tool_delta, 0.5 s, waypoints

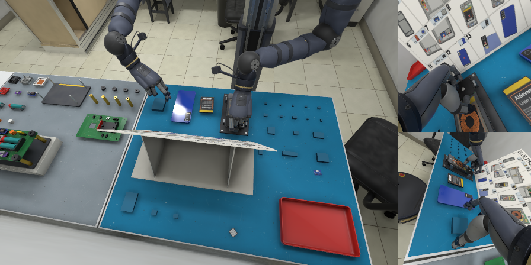R -202 586 527, 1 100 0, 84 -1 -55, 94, tips 15 -8 124, 24 101 126, 6 102 125, -10 40 66, -21 39 60. L 92 625 398, -6 100 2, 16 -1 99, 26, tips 16 -19 107, 16 -76 108, 6 -44 70, -10 -40 63, -21 -39 57. Base. Camera 649, -5 87 49, 100 5 0

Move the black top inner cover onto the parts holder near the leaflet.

R499500500500500500501t500499500i500500500m500499500r500500500l500500500 L500501487500500500485t501488497i502514495m500500495r500499495l500500496 B500500500
